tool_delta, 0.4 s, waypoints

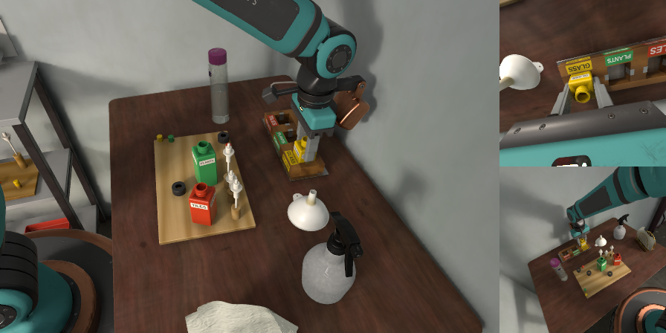R 129 471 540, 0 100 0, -24 0 97, 38. Camera 522, 1 70 72, 100 -2 0

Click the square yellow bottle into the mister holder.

R500500518500500500463
